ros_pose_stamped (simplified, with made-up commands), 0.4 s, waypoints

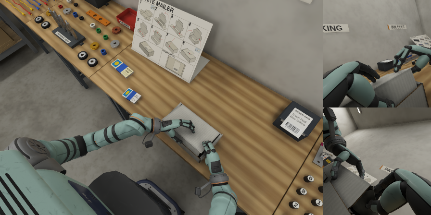R 449 -90 954, 56 65 -51, 39 34 86, 8, tips 13 21 104, 18 43 106, 5 41 104. L 438 -10 945, 15 -70 -70, -84 29 -46, 54, tips 15 -5 105, 17 -70 105, 3 -73 105. Base. Camera 213 -143 1678, 32 35 -88, 63 -77 -8
right_pose: {position: {x: 0.4490, y: -0.0899, z: 0.9538}, orientation: {x: 0.332, y: 0.804, z: 0.467, w: 0.157}}
right_gripper: {position: 0.0080}
right_thumb: {thumb_x: 0.0128, thumb_y: 0.0210, thumb_z: 0.1043}
right_index: {index_x: 0.0183, index_y: 0.0426, index_z: 0.1057}
right_middle: {middle_x: 0.0050, middle_y: 0.0406, middle_z: 0.1039}
left_pose: {position: {x: 0.4377, y: -0.0095, z: 0.9451}, orientation: {x: 0.473, y: -0.792, z: 0.364, w: 0.125}}
left_gripper: {position: 0.0537}
left_thumb: {thumb_x: 0.0154, thumb_y: -0.0052, thumb_z: 0.1047}
left_index: {index_x: 0.0174, index_y: -0.0705, index_z: 0.1051}
left_middle: {middle_x: 0.0031, middle_y: -0.0726, middle_z: 0.1054}
base: {forward: 0.0000, left: 0.0000, turn_left: 0.000}

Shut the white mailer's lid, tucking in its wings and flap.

right_pose: {position: {x: 0.4580, y: -0.1382, z: 0.9658}, orientation: {x: 0.314, y: 0.829, z: 0.407, w: 0.219}}
right_gripper: {position: 0.0316}
right_thumb: {thumb_x: 0.0130, thumb_y: 0.0162, thumb_z: 0.1045}
right_index: {index_x: 0.0177, index_y: 0.0608, index_z: 0.1053}
right_middle: {middle_x: 0.0045, middle_y: 0.0577, middle_z: 0.1049}
left_pose: {position: {x: 0.4263, y: -0.0062, z: 0.9426}, orientation: {x: 0.508, y: -0.774, z: 0.344, w: 0.156}}
left_gripper: {position: 0.0512}
left_thumb: {thumb_x: 0.0149, thumb_y: -0.0073, thumb_z: 0.1048}
left_index: {index_x: 0.0173, index_y: -0.0716, index_z: 0.1051}
left_middle: {middle_x: 0.0031, middle_y: -0.0725, middle_z: 0.1054}
base: {forward: 0.0001, left: 0.0000, turn_left: 0.000}
